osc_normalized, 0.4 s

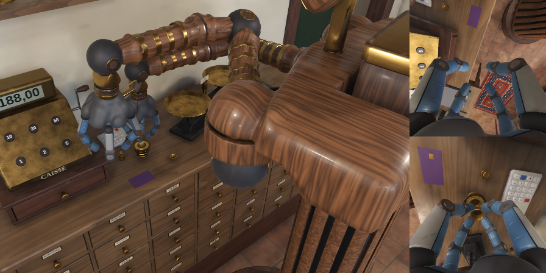R 666 52 93, 8 -1 -100, 66 -74 6, 28, tips 0 -24 178, 24 0 178, -1 24 178, -24 0 178. L 482 303 297, 12 2 -99, -60 -79 -9, 59, tips 0 40 179, 39 0 179, 0 -39 179, -39 0 178. Base. Camera -232 742 973, 50 -60 -62, -75 -66 2

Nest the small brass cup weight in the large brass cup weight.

[-0.016, 0.016, -0.101, 0.007, 0.015, 0.001, 0.86, 0.000, 0.008, -0.005, 0.006, 0.004, 0.000, 0.000, 0.000, 0.000, 0.000, 0.000, 0.000, -0.001, -0.002, 0.001, 0.000, 0.000, 0.000, 0.40, 0.000, 0.000, 0.000, 0.000, 0.000, 0.000, 0.000, 0.000, 0.000, 0.000, 0.000, 0.000, 0.000, 0.000, 0.000]
